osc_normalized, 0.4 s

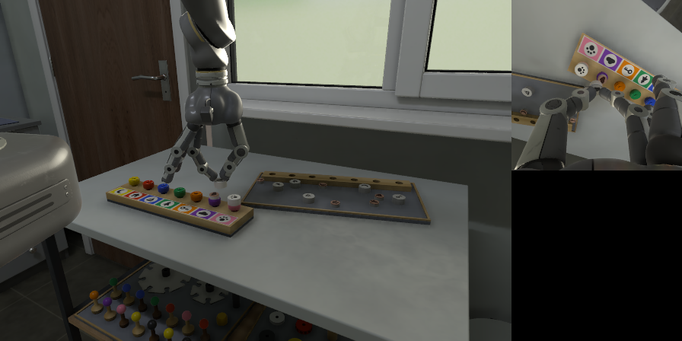R 510 -93 102, 1 -1 -100, -20 98 -1, 4, tips 0 -13 176, 30 102 173, 0 14 179, -30 103 172. Base. Camera -116 -360 351, 90 27 -35, 28 -96 -2

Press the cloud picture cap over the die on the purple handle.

[-0.060, 0.066, -0.062, 0.000, 0.000, 0.000, 1.00, 0.000, 0.000, 0.000, 0.000, -0.002, 0.000, 0.000, 0.000, 0.000, 0.000, -0.034, 0.014, 0.000, 0.000, 0.000]
